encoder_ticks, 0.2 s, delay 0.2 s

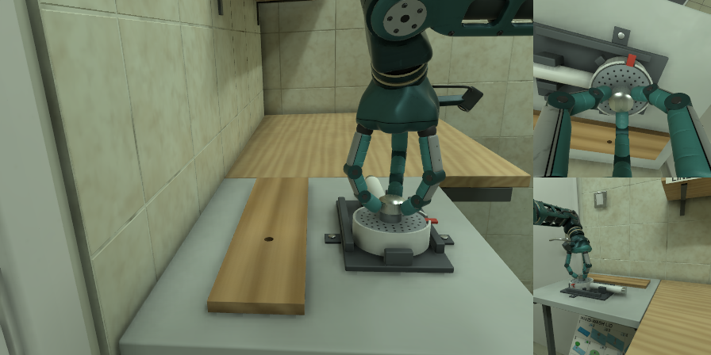R joints -22 5 87 -38 -106 -73, 385 51 869, 0 0 -100, 4 100 0, 30, tips 0 -25 152, 19 11 152, -20 12 152. Torso joints 828. Base. Camera 358 556 1064, 34 -89 -31, -94 -35 -4
1803,2108,3034,1618,837,1221,30,0,-25,152,19,11,152,-20,12,152,828,0,0,2048

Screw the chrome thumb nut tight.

1818,1983,3176,1660,1226,697,33,0,-26,152,20,11,151,-21,12,152,828,0,0,2048
